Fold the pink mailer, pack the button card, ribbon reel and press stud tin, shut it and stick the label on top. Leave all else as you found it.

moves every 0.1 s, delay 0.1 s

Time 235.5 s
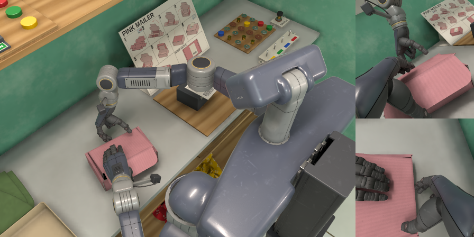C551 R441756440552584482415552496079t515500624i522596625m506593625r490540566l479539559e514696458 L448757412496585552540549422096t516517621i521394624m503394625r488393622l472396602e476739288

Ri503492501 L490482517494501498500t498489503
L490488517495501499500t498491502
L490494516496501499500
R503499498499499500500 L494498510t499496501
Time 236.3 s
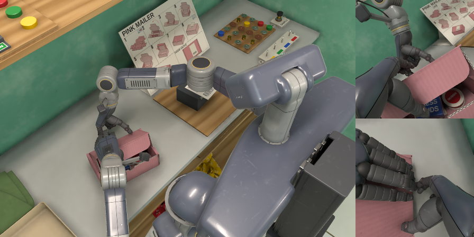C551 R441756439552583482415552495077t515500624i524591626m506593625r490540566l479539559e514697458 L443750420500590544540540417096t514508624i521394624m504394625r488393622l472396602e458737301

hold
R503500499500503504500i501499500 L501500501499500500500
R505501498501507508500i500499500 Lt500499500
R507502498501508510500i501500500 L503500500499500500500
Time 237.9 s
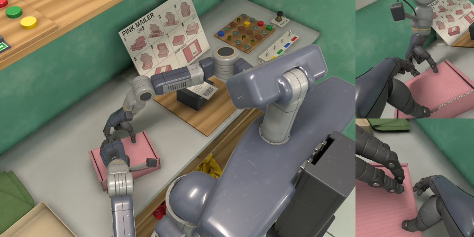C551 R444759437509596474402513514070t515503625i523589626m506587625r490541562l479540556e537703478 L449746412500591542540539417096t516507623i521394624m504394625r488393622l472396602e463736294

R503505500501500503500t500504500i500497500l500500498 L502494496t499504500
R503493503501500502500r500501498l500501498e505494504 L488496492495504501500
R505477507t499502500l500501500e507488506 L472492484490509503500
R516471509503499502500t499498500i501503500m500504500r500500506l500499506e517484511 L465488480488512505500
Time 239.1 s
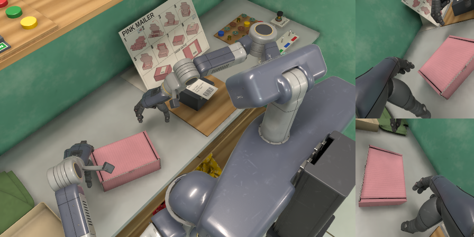C551 R476738446501600497400501508077t515501625i524593626m506593625r490541566l478539560e566688489 L426736395499599514511514402096t515512623i521394624m504394625r488393622l472396602e450707290

R511495502502499500500
hold
R499500500 L500500500500501500500
hold
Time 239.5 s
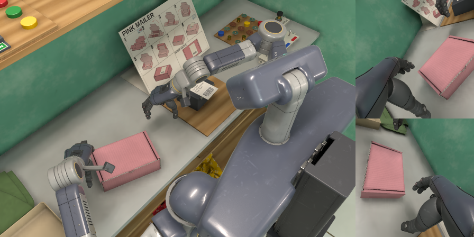C551 R480736447500600500400500507077t515501625i524593626m506593625r490541566l478539560e573686490 L426736395499599514511514402096t515512623i521394624m504394625r488393622l472396602e449707290

hold
hold
hold
R508496507500488498500t500505500i500495500m500493500 L500500505499504501500t500492501i500511501m500507500r500507500l500505503
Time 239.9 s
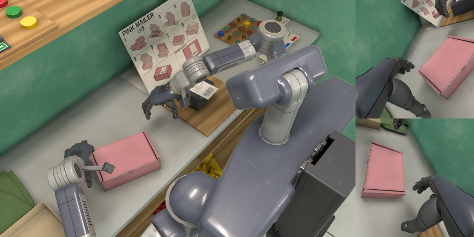C551 R480736447500600500400500507077t515501625i524593626m506593625r490541566l478539560e572686490 L426736395499599514510514402096t515512623i521394624m504394625r488393622l472396602e449707290

R516493515501476497500t500510500i500489500m500488500 L499500510498509501500t500487501i500516501m500512500r500512500l500509505
R519491518501472497500t500510500m500488500 L499500512498512501500t500486501i500514500m500512500r500512500l500509504
R519492517501471496500t500510500i500489500m500488500 L499500512498512501500i500512500m500512500r500512500l501509504
R518492516502471496500t500509500i500496500m500495500 L499500511499511501500i500513500m500512500r500512500l501508503
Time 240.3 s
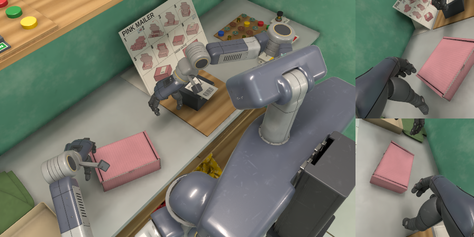C551 R487733453504600502404505473057t515510625i524583626m506582626r490541566l478539560e580688490 L425736399499599512497512401077t515500624i521410625m504406625r488405622l472405607e445707295

R518492516502472497500t500508500i500495500m500495500e505507500 L499500511499511501500i500513500m500512500r500512500l500514502
R519493516502472497500t500502500i500496500e502504500 L499501511498511501500t500498498i500510500m500512500r500512500l500513501
R519495516502471497500i500498500m500499500e497504500 L498500511498511501500t500491499i500505500m500510500r500510500l500510499e492498512
R519496516503471497500t500504499i499496499m500497499l501500499e495503500 L499500511498511501500t500489500m500505500r500505500l500502499e490497519
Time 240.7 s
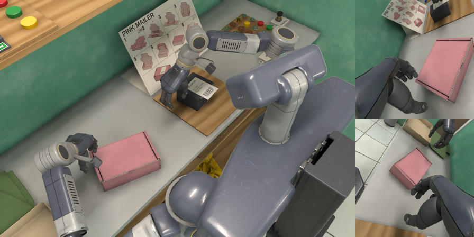C551 R495730461507599508424511435044t515517625i524576626m506575626r490541566l478539560e583692490 L424737404500600509479509403057t515495624i521425625m504421625r488421622l473421610e441706302

R519497516503471498500t500502500i500499500m500499500l501500500e494500501 L499500512498511501500t500488500i500501500m500503500r500503500l500502500e490496520
R519498516503472498500 L499500512498511501500t500497500i500503500
R519498516504472498500m500501500 L499500511498511501500t500489499i500508499m500505499
R519499516504472498500 L499500511499511501500t500499500i499500500m499500500
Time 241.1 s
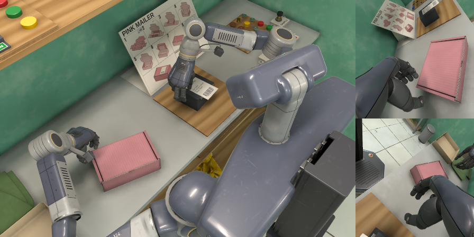C551 R503729469505599515459516410041t515519625i524575626m506574625r490541566l479539559e582693490 L423737409500600506463506407043t515484624i521427625m504426625r488425622l473423609e436705311

R519500516504472499500e496494501 L499501511499511501500t500489498i500503499m500503499
R520501516505472500500e500487500 L499501511498511501500t500501501i500496501m500498501
R520501516505472500500e504476499 L499500511498511501500t500501500
R520501516505472500500e508466497 L499500510498512501500
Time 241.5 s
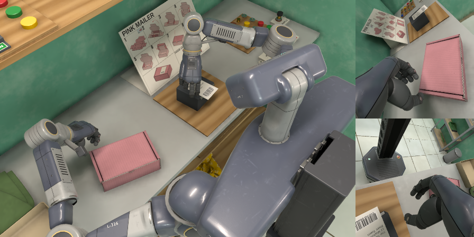C551 R511729477498597522501522403041t515518625i524575626m506575625r490541566l479539560e581690490 L422738414500600504447503415035t515478624i521429625m504427625r488425622l473424609e433703321

R520501516505472501500e509472496 L499500510498512501500
R520501516505472502500e510486497 L499500511499511501500i500499500
R520502516505472502500e512497498 L499500511499511501500
R520503516506472503500e514502498 L499500511498511501500
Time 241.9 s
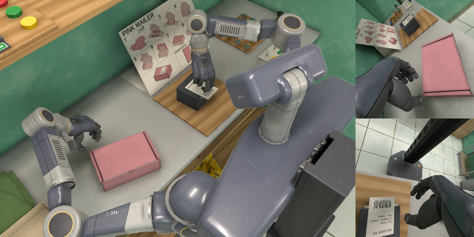C551 R519730484485595526541530414041t515518625i524575626m506575625r490541566l479539560e586679489 L421738419499600501433500426039t515480624i521426626m504426626r488425622l473424609e431701331

R520503516506472503500e516501497 L499500511498511501500
R520502517505472503500e518500496 L499500511498511501500
R519502515505474503500e519494494 L499501510498510501500
R512501509503484502500e510495496 L499500506499506501500
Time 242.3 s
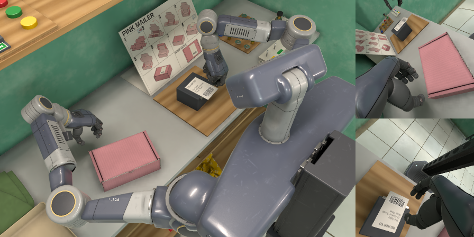C551 R527731492470592524571539441041t515518625i524575626m506575625r490541566l479539560e594680487 L420738424498600498421497439039t515480624i521426626m504426626r488425622l473424609e431698342

Re501497499
L500500498
hold
hold
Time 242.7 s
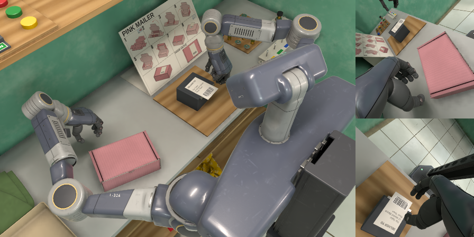C551 R529732494466591523575541448041t515518625i524575626m506575625r490541566l479539560e598678486 L420739425497600498419497441039t515480624i521426626m504426626r488425622l473424609e431697346

hold
R501500499
R501500498 L500500498
hold
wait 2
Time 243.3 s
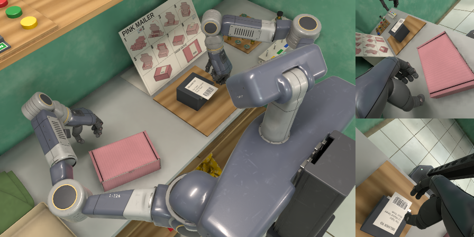C551 R529732493467591523575541448041t515518625i524575626m506575625r490541566l479539560e598678486 L420739425497600498419497441039t515480624i521426626m504426626r488425622l473424609e431698346

R500517498502501502500e504501499
R500535497504502505500e509511499
R502541497506501508500e515522498
R503539498507501510500e520523495
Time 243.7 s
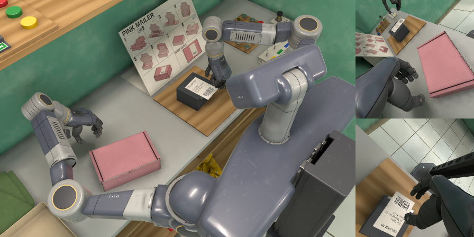C551 R528740493464589526573545448041t515518625i524575626m506575625r490541566l479539560e600680485 L420739425497600498419497441039t515480624i521426626m504426626r488425622l473424609e431698346

R502531498505500508500
R498522501503500505500
R489512507
R485505510
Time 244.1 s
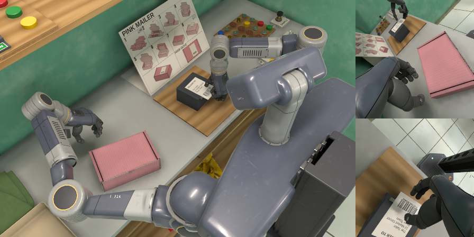C551 R528754493454582533567557452041t515518625i524575626m506575625r490541566l479539560e606689484 L420739425497600498419497441039t515480624i521426626m504426626r488425622l473424609e431698346

R489501507
hold
hold
hold
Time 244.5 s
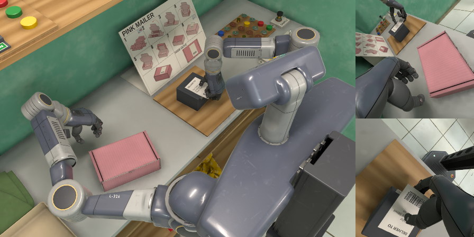C551 R523755497454582533567557452041t515518625i524575626m506575625r490541566l479539560e602690486 L420739425497600498419497441039t515480624i521426626m504426626r488425622l473424609e431698346

hold
hold
R500498499t500506499i500494499m500495500
R500496499
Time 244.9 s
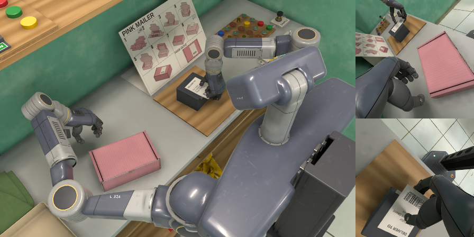C551 R523755497454582533566557452041t515518625i524575626m506575625r490541566l479539560e602690486 L420739425497600498419497441039t515480624i521426626m504426626r488425622l473424609e431698346

R501494498t500506500i500494500
R502494498i500496500m500495500
R502495499t500503500i500496500
R501496499t499504500i500495500m500495500
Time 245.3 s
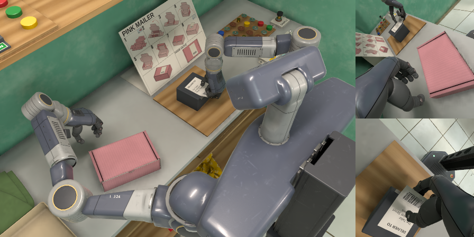C551 R524753496454582533567557452029t516525624i524568625m506569625r490541566l479539560e602689485 L420739425497600498419497441039t515480624i521426626m504426626r488425622l473424609e431698346

R501496499t499505500i500496500m500495500
R501496499i500496500m500495500
R501496499t500504500i500495500m500495500
R501496499t500505500i500495500m500495500
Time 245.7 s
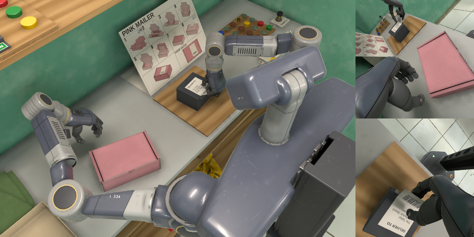C551 R524752496454582533567557452018t515530625i524563625m506563625r490541566l479539560e602689485 L420739425497600498419497441039t515480624i521426626m504426626r488425622l473424609e431698346

R501497499t500505500i500495500m500495500
R502498498t500505500i500495500m500495500
R503500497t500505500i500495500m500495500
R504502496t500505500i500495500m500495500
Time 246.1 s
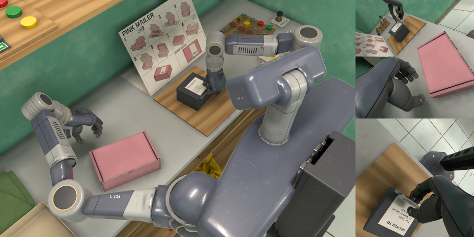C551 R524751496454582533567557452007t515535625i524557625m506557625r490541566l479539560e603688485 L420739425497600498419497441039t515480624i521426626m504426626r488425622l473424609e431698346

R504501496t500505500i499495500m500495500
R502499498t500505500
R500497499t500505498i499498499m500498499
R499492499501500501500t501510496i499496498m499496497r500500497l500500498
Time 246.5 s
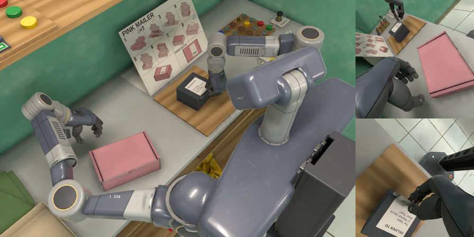C551 R525751495454582533567557452000t515539625i524552626m506553626r490541566l479539560e604688485 L420739425497600498419497441039t515480624i521426626m504426626r488425622l473424609e431698346

R495473499503501504500t502515494i498494497m499494496e500487499
R490454495506502508500t501513494r500500497l501500497e501480497
R482454477508503509500t501513495i498492497r500500497e496479499
R476463462508505510500m500494497l501500498e485489504
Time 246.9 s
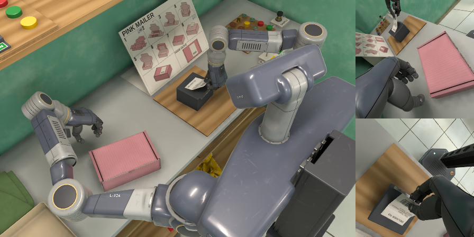C551 R523740495449577538562563454000t515542624i523552625m506552625r490541563l479539557e605683484 L420739426497600498419496441039t515480624i521426626m504426626r488425622l473424609e431698346

R469475455507506509500t501512496r500500497l500500498e469500511
R464488453507507507500r500500497l500500498e452503515
R461496452506508506500
R461500452505509506500t501513495r500501497l500501498
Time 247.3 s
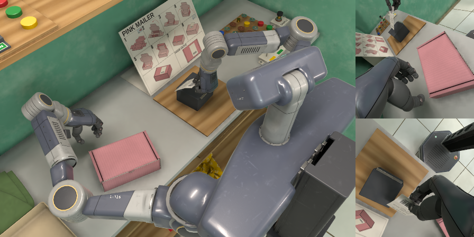C551 R509728477444565551549576457000t515541624i523552625m507552625r490540560l479539555e592681488 L420739425497600498419497441039t515480624i521426626m504426626r488425622l473424609e431698346

R461502452505508505500
R461503452504508505500e426488489
R461505453504508505500r499501499l500501498
R461507453504508504500
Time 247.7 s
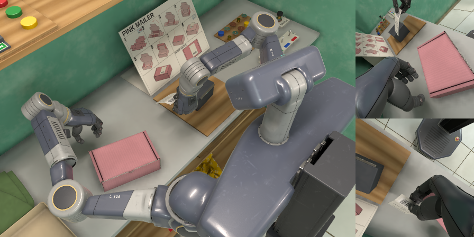C551 R492729457447557563537582457000t515541624i523552625m507552625r490541557l479540553e560676486 L420739425497600498419497441039t515480624i521426626m504426626r488425622l473424609e431698346

R461509453504508504500
R461510453505508504500r500501499l500501499e436503458
R461511453504507503500e443504452
R461512453504507503500e450509449
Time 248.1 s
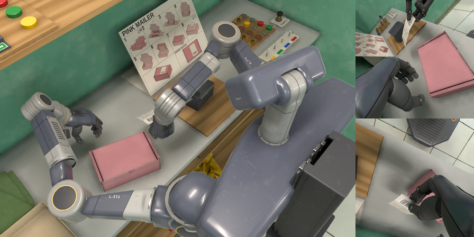C551 R474732437453549573527587459000t515541624i523552625m507552625r490542557l478541551e528676471 L420739425497600498419497441039t515480624i521426626m504426626r488425622l473424609e431698346

R462513454504507503500e456513445
R465512457503506502500e465512446
R480508474501504501500
R495502492500501501500
